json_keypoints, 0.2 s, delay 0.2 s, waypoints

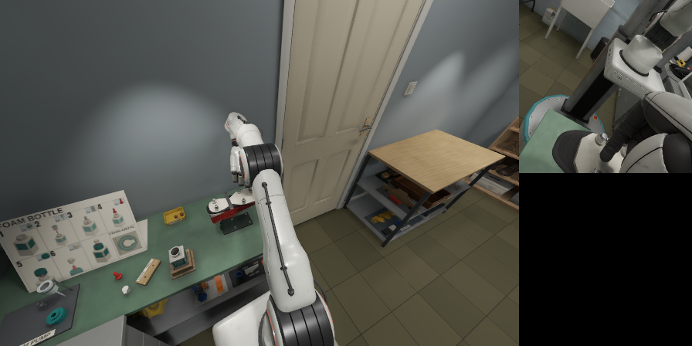R 601 -138 219, -4 2 -100, -98 21 4, 21, tips 21 37 176, 22 97 178, 9 62 100, -14 58 90, -31 56 81. Base. Camera 17 116 835, 67 -36 -65, -47 -88 0
{"arm": {"points": [605.8, -140.2, 338.6, 621.5, -142.6, 217.9, 581.0, -133.8, 219.6], "thumb": [21.4, 36.7, 176.4], "index": [21.7, 97.0, 177.7], "middle": [8.7, 62.0, 100.3], "ring": [-14.0, 58.3, 90.0], "little": [-30.9, 56.3, 80.8]}, "base": [0.0, 0.0, 0.000]}

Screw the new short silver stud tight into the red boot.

{"arm": {"points": [606.5, -134.1, 338.2, 617.1, -127.9, 217.1, 581.7, -149.2, 220.0], "thumb": [21.8, 36.6, 176.3], "index": [21.5, 96.3, 177.6], "middle": [8.8, 61.6, 105.2], "ring": [-13.9, 57.0, 93.9], "little": [-30.1, 56.5, 83.4]}, "base": [0.2, -0.1, -0.001]}
